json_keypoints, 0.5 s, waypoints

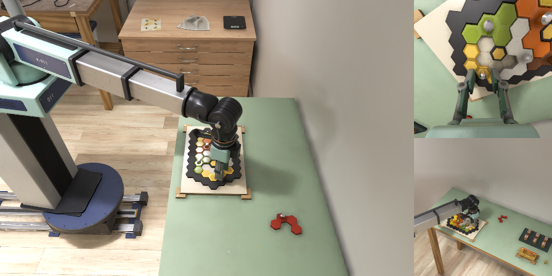R 782 -227 895, 0 0 -100, 25 97 0, 32. Base. Camera 826 -778 1606, -11 69 -72, 99 16 0
{"arm": {"points": [782.1, -226.9, 1015.3, 775.5, -252.4, 895.4, 788.4, -202.1, 895.2]}, "base": [0.0, 0.0, 0.000]}

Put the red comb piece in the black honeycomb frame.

{"arm": {"points": [797.0, -236.6, 1046.3, 792.0, -262.6, 926.4, 801.8, -211.5, 926.3]}, "base": [-0.2, 0.0, 0.000]}
